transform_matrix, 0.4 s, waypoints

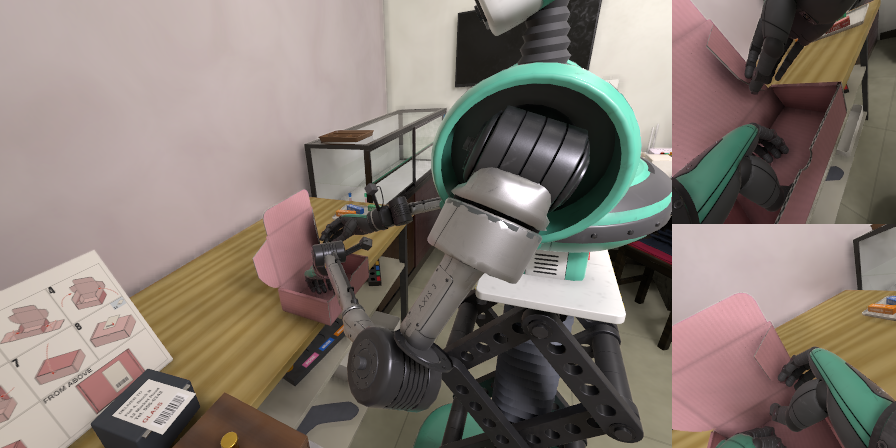R 488 -78 127, 52 70 -49, 80 -60 0, 33, tips 14 23 125, 21 71 125, 4 71 125, -13 71 122, -27 73 110. L 439 5 18, -4 -10 -99, -80 59 -3, 46, tips 16 -17 124, 21 -78 125, 3 -79 126, -13 -78 122, -27 -80 109. Base. Camera 11 623 563, 49 -77 -41, -86 -49 -10
right matrix: 0.297 0.799 0.522 0.488 0.394 -0.601 0.696 -0.078 0.870 -0.001 -0.494 0.127; gripper: 0.033; thumb: 0.014 0.023 0.125; index: 0.021 0.071 0.125; middle: 0.004 0.071 0.125; ring: -0.013 0.071 0.122; little: -0.027 0.073 0.110
left matrix: -0.593 -0.805 -0.036 0.439 -0.799 0.593 -0.103 0.005 0.104 -0.032 -0.994 0.018; gripper: 0.046; thumb: 0.016 -0.017 0.124; index: 0.021 -0.078 0.125; middle: 0.003 -0.079 0.126; ring: -0.013 -0.078 0.122; little: -0.027 -0.080 0.109
base: 0.000 0.000 0.000

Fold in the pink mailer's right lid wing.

right matrix: 0.313 0.860 0.403 0.464 0.517 -0.511 0.687 -0.127 0.797 -0.007 -0.604 0.128; gripper: 0.034; thumb: 0.015 0.023 0.125; index: 0.021 0.072 0.125; little: -0.027 0.072 0.110
left matrix: -0.595 -0.802 -0.056 0.437 -0.796 0.598 -0.095 0.006 0.110 -0.012 -0.994 0.008; gripper: 0.045; thumb: 0.015 -0.017 0.124; index: 0.021 -0.078 0.126; middle: 0.004 -0.079 0.127
